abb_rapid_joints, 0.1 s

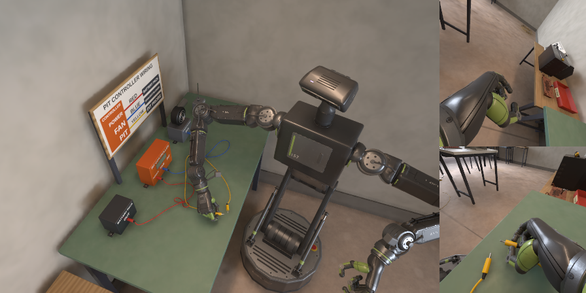R joints 47 75 -76 106 113 -31 -14, 387 -239 843, -25 45 -86, 88 48 0, 2, tips 18 34 106, 18 58 108, 6 44 66, -10 42 58, -22 41 53. L joints 45 89 -46 129 57 -40 124, 476 280 1081, 46 -75 -48, -74 -62 26, 12, tips 17 -28 106, 17 -66 108, 6 -44 74, -10 -40 66, -22 -39 59. Torso joints 434. Base. Camera 945 162 1963, -58 -41 -70, -58 81 1
T_ROB_R: MoveAbsJ [46.9,74.9,-76.1,106.3,113.3,-31.0,-14.0], vmax, fine, tool0;
T_ROB_R: g_MoveTo 2.1;
T_ROB_R: Set_thumb [17.8,34.1,105.9];
T_ROB_R: Set_index [18.5,57.8,108.0];
T_ROB_R: Set_middle [6.3,44.5,65.8];
T_ROB_R: Set_ring [-10.0,41.9,58.2];
T_ROB_R: Set_little [-21.7,40.9,52.6];
T_ROB_L: MoveAbsJ [45.2,89.2,-45.5,129.0,57.0,-39.7,123.6], vmax, fine, tool0;
T_ROB_L: g_MoveTo 12.4;
T_ROB_L: Set_thumb [17.2,-27.6,106.2];
T_ROB_L: Set_index [17.2,-66.5,108.0];
T_ROB_L: Set_middle [6.1,-43.5,74.2];
T_ROB_L: Set_ring [-9.7,-40.3,65.9];
T_ROB_L: Set_little [-21.5,-38.6,59.0];
Set_torso [433.9];
Set_base [0.0,0.0,0.0];

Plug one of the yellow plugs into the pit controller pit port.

T_ROB_R: MoveAbsJ [48.1,76.1,-75.4,107.8,112.8,-32.4,-12.1], vmax, fine, tool0;
T_ROB_R: g_MoveTo 0.0;
T_ROB_R: Set_thumb [17.9,35.6,105.0];
T_ROB_R: Set_index [19.0,55.4,106.7];
T_ROB_R: Set_middle [6.3,44.0,66.9];
T_ROB_R: Set_ring [-10.1,41.5,59.1];
T_ROB_R: Set_little [-21.5,40.7,53.8];
T_ROB_L: Set_thumb [17.2,-27.5,106.9];
T_ROB_L: Set_index [16.9,-66.4,107.9];
T_ROB_L: Set_middle [6.1,-43.4,73.8];
T_ROB_L: Set_ring [-9.7,-40.3,66.1];
T_ROB_L: Set_little [-21.3,-38.6,59.0];
Set_base [-0.1,-0.1,0.0];
